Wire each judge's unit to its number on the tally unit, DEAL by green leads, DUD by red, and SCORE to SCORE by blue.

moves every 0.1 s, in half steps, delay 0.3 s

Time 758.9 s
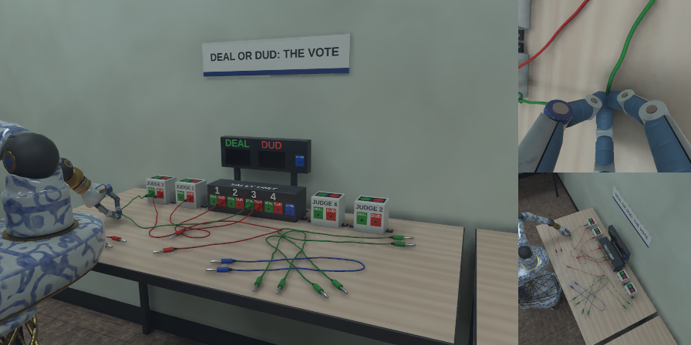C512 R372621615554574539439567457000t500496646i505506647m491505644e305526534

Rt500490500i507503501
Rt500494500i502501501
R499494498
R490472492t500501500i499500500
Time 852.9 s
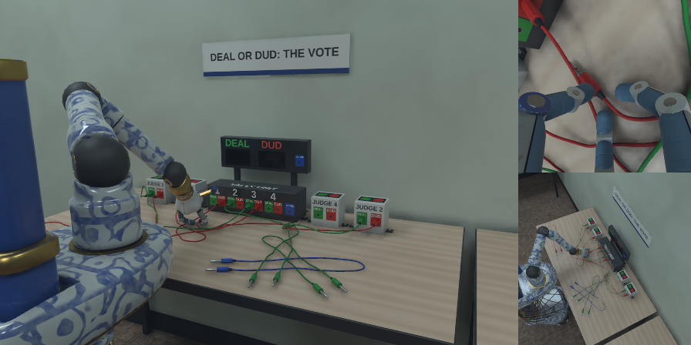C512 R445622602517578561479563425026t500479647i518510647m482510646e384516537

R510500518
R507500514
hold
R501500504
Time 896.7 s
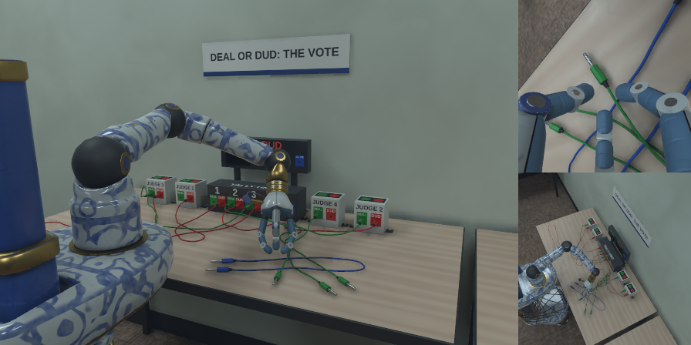C512 R509614508494578438508563578026t500479647i518511646m482510647e438532547

R504512481500514500500
R506526462500526500500
R509532457500526500500
R506530462500520500500
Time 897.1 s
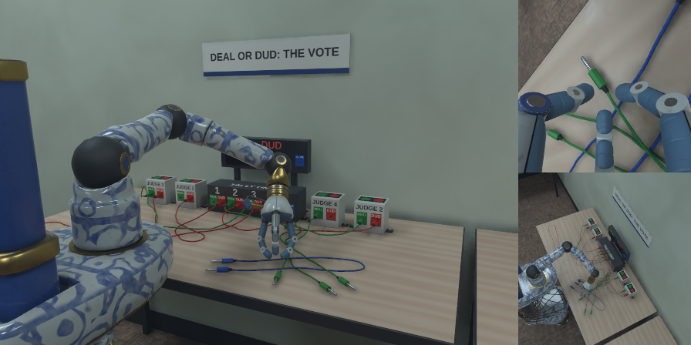C512 R509615508493578438509563577026t500479647i518511646m482510647e440533546

R501526473500512500500e523520494
R499520484e509518499
R497512492
R499508498t500503500i499500501m502500501
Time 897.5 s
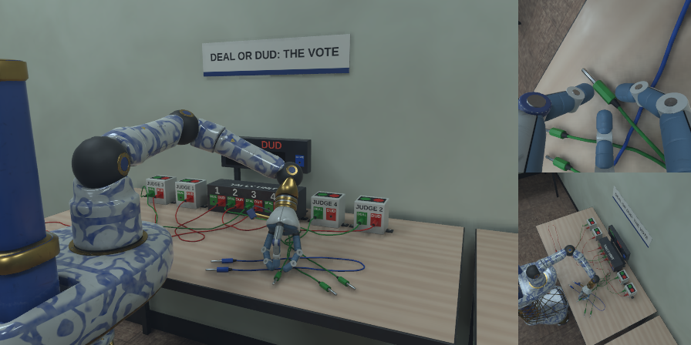C512 R510621499482578440522563574026t500479647i518511646m482510647e448538544

R499508498t500503499i499501500m502501500
R499508498t500506498i495499499m506499498
Rt500508497i491498497m509498497
Rt500509496i490497496m510497496
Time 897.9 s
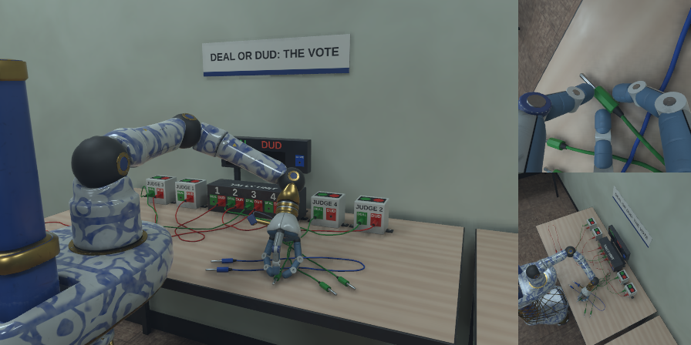C512 R509623498482578440523563574021t500480647i517507645m484507645e449539544

R500504500
Ri491498496m509498496
Ri491498497
Rt500505498
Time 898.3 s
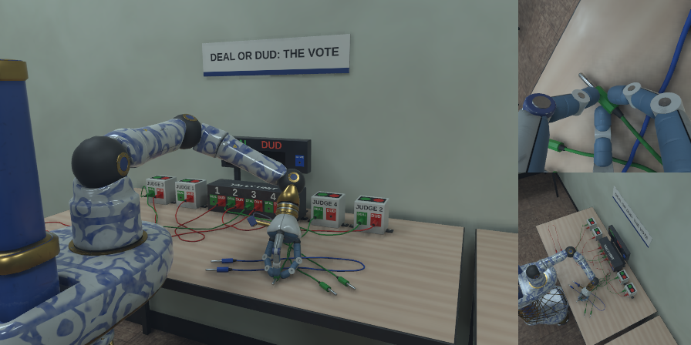C512 R509624498481577440523563574012t500486644i513505644m488505644e449539544

R500498500
R500490500
R500474500
R498458501t500501500i490497495m510497496
R498462501
R500480500i490498495
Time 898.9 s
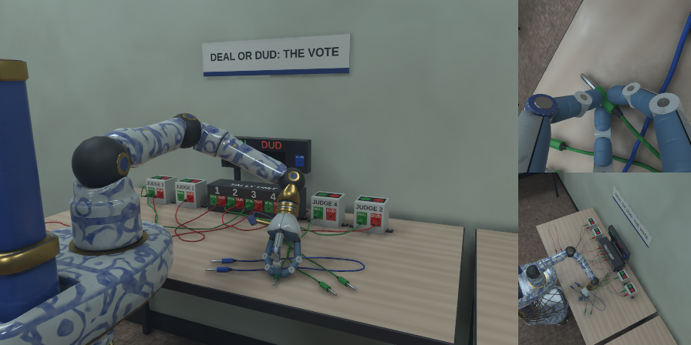C512 R509621498482578440523563574009t500489643i513505644m488505644e448538544

Rm510498495
hold
hold
R499474503500496500500i488498494m511497494e489488502
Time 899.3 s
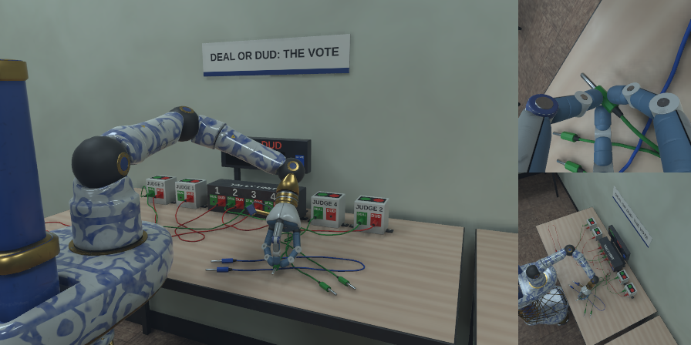C512 R509616498482578440523563574009t500489644i513505644m488505644e447534544

R498448511500488500500e472472505
R490444538500468500500m512498494e440464512
R485454566498450501500e414468516
R481462581498438501500e401468512
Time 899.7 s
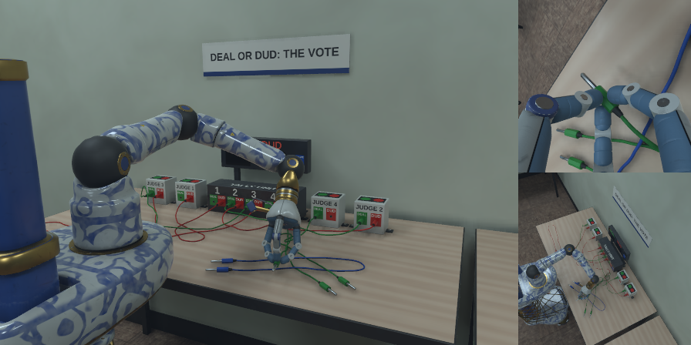C512 R509611499484578439520563575009t500489644i513505644m488504644e445531545

R482470583498432501500e397470505
R483474582499430498500i487498494e401470498
R484478579499430498500e407470491
R483482575499428498500e414466484
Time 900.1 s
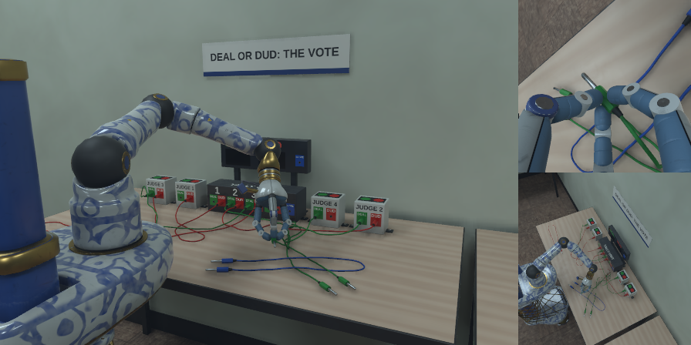C512 R507603513507578437491563577009t500489644i513504644m488504644e430525547

R484484572499426498500m513499494e424460477
R483488570500426500500e435458472
R484492569500426500500i487499493
R486496568499426498500
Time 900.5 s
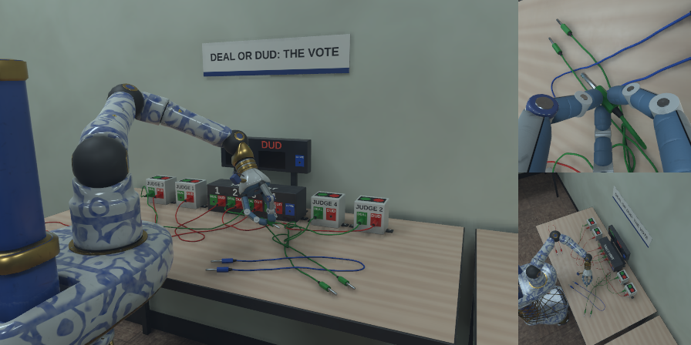C512 R504598532543577453449564557009t500489644i513505644m488504644e406516544

R486498568499426498500t500500501
R487502570501424497500
R489506568502424499500m513498493
R490512567502426499500i486499494
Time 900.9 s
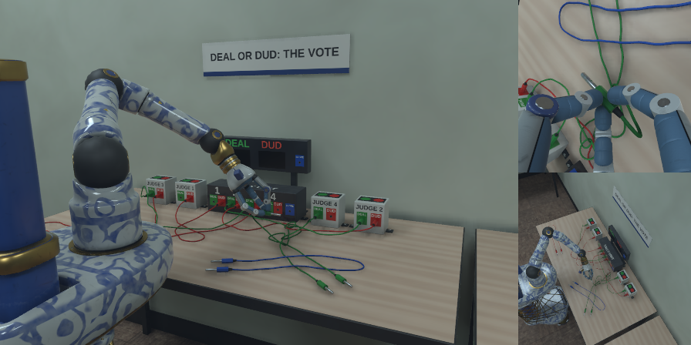C512 R501597548562576482426564521009t500489644i513505644m488505644e398505537

R492514569502426499500
R491516572502428499500t500499500m514498493
R491520574503428501500i486498493
R490522577501428502500e617478480
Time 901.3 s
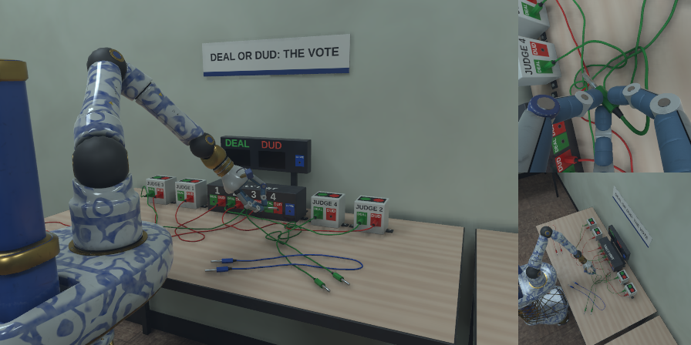C512 R499599564563576518428566479009t500489644i513505644m488505644e408493531

R494524579503430501500e621492482
R500532578503436501500e620514488
R508540575501444502500e613532495
R517546564501462502500
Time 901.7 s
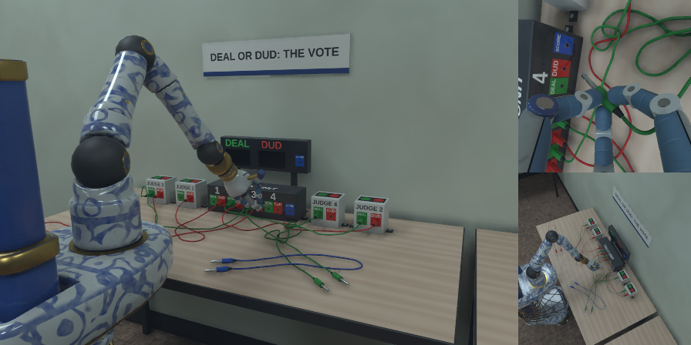C512 R495604582546575548449566445009t500489644i513505644m489505644e429489528

R522548546
R517532525501496502500i485498493
R509512506
hold
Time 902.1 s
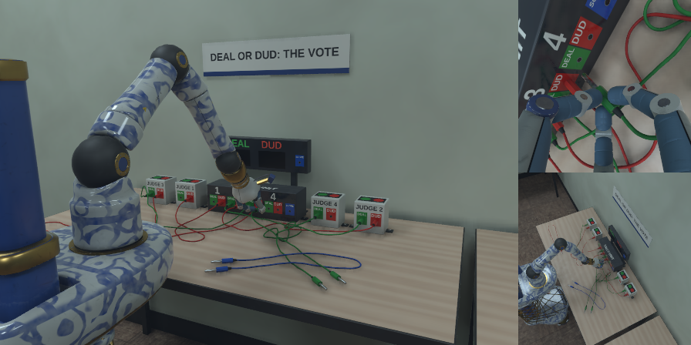C512 R497613596530575559466566433009t500489644i513505644m489505644e446497530

hold
hold
R506502505500500493500m514498492
R511502512499500484500
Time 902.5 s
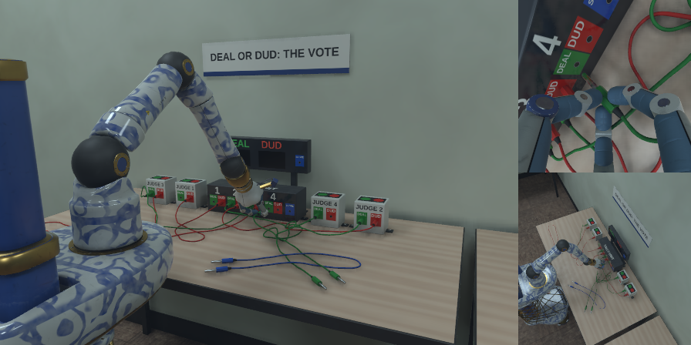C512 R498615597530575559467566433009t500489644i512505644m488505644e447499530

R509502513496502481500
R506500513493502483500i486499493
R506498513e466518521
R509498516499500496500i485499493
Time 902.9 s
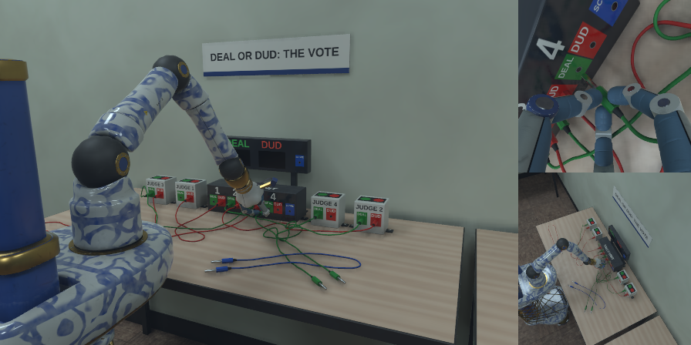C512 R500615599536573559472568432009t500489644i512505644m488505644e441502535

R506500513
R504500509m515498493
hold
Rt500499500i486499493
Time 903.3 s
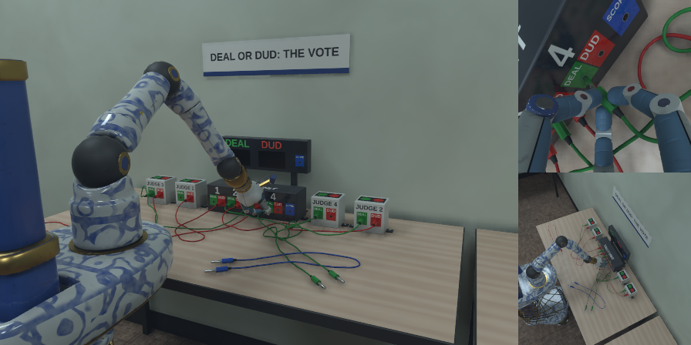C512 R501615602540572557476568431009t500489644i512505644m488505644e437505538

Rm514498493
Rt500504498i491497496m509496496
R503500501501500502500t500507496i489495494m511494494
R504500499507500514500t500510495i484493491m516492491
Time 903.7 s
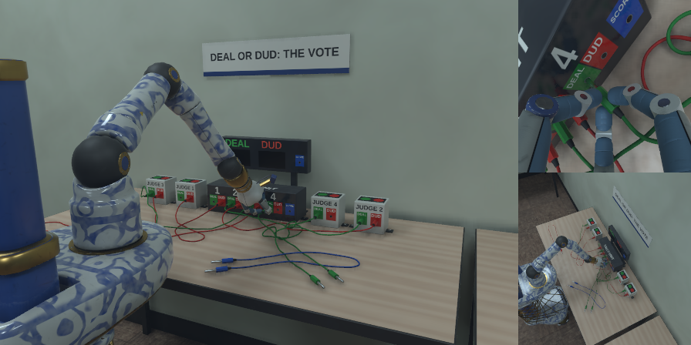C512 R501615603540572557475568431010t500488644i512505644m488506644e437505538

R506500501514500527500i483493490m517492490
R508500502515500533500t500505497
R508500504515500529500t500505498i482494490m518493489
R505498507505498507500t500506498i483493491m517493490
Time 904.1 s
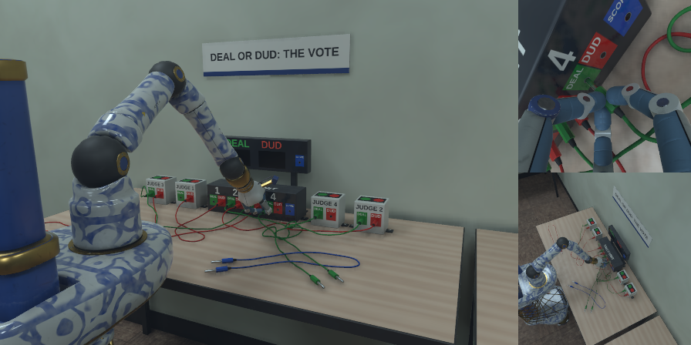C512 R502615603535572559471569434004t500494641i511503643m489503644e441504536

R501498509490498482500t500505498
R498500511484500470500
R499500513487500470500i483494490
R502500511498500494500
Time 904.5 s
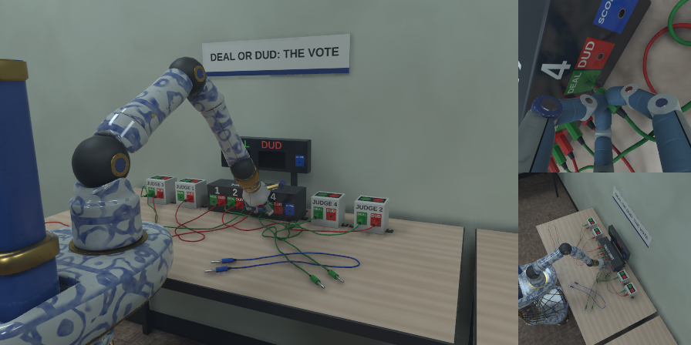C512 R502615603529573562465568436002t500496641i511503644m489505644e451503531

R507500507509502516500e558492472
R509500503509500516500e558492472
Re525498487
R501500504501500502500
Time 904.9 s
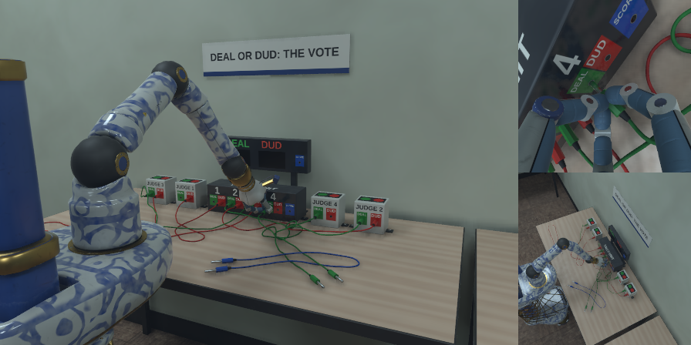C512 R502615604533573560469568434002t500496641i511503644m489503644e447503533

hold
hold
R501502502506500498500i484494490
R502502499511500495500t500499500i488497493m512496493
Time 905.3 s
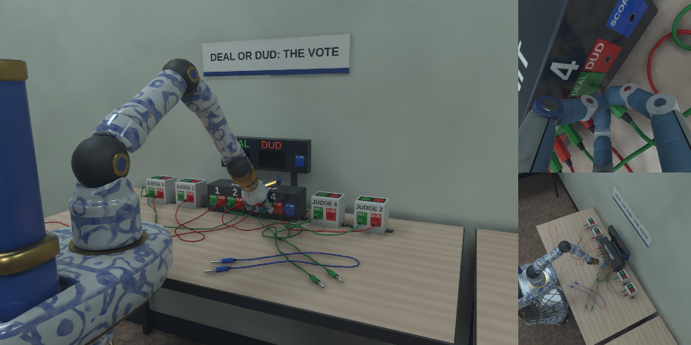C512 R503615604531573561467568435002t500496641i511502644m489503644e450503532

R500502500516500491500t500491504i498502499m502502499
R500506500519500489500t500486505i505506502m495506502
R500508500525500487500t500487505i506507503m494507503
R499512498529500485500i506508504m493506504
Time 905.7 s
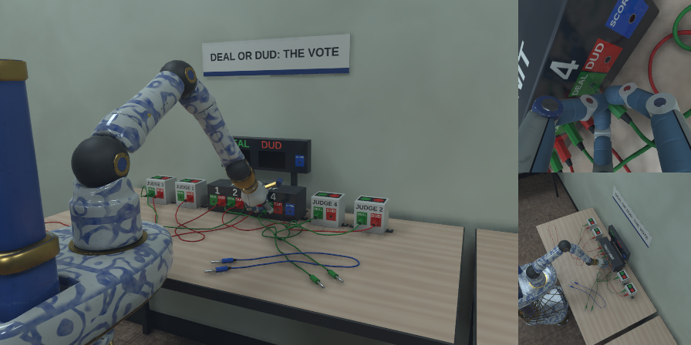C512 R503615604532569565468573439003t500495641i511502644m489503644e448504533

R499514498532500483500i504507502m495505502e478560535
R499514498534500482500t500502501i498501501m501500501e476572536
R497516499534500482500t500502500i496498499m503498499e483578531
R497514499530500484500t500505498i492494496m508495496e484578526
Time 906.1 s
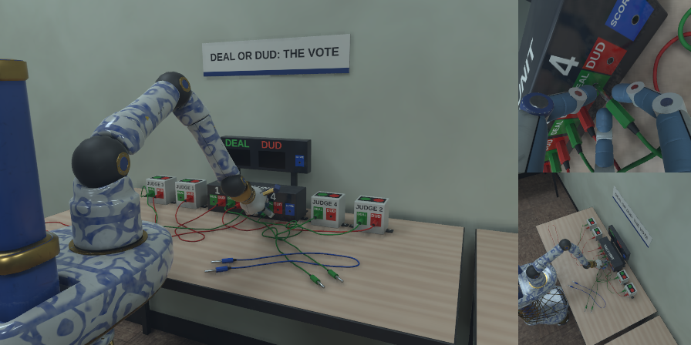C512 R503616604538552576476585454022t500482646i517509647m484509647e443511539

R499508498520500491500t500503500i497498500m503499500e487552516
Rt500504498i496498498m504498498e493524507
Rt500500501i501501502m499501502
Rt500501499i498499499m502499499
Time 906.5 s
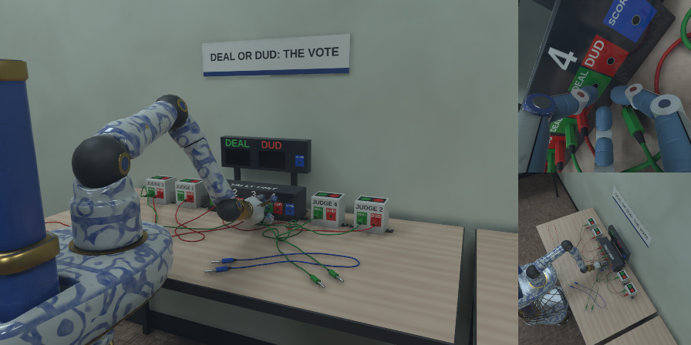C512 R503618604543529586487596475011t500485646i512507645m489506645e439528546

Rt500504498i494496497m506497497
Rt500503501i497498501m503499501
hold
Rt500501502i500500502m500500502
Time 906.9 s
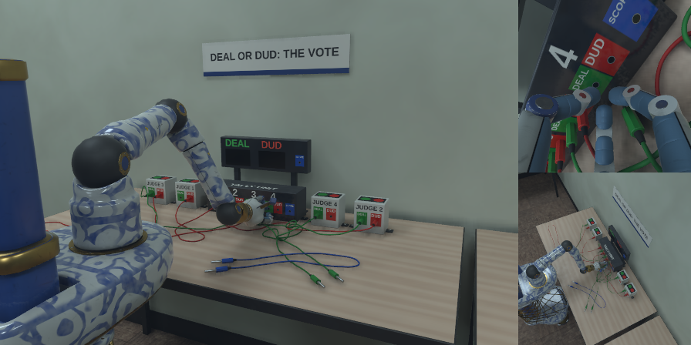C512 R503618604543528586487596476008t500487645i510506645m490505645e438529546

Rt500504501i497498501m503498501
Rt500505500i496497500m504498500
Rt500505500i495497500m504498500
Rt500506499i494497499m506497499
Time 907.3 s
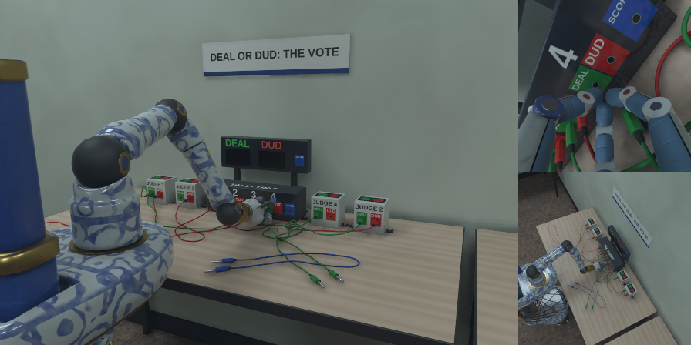C512 R503618604543528586487596476003t500490647i508505647m492505647e438529546

R501500502t500507499i493496499m506496499
Rt500507498m507496498
Rt500508496i490494494m509495495
Rt500513493i484490490m515491490
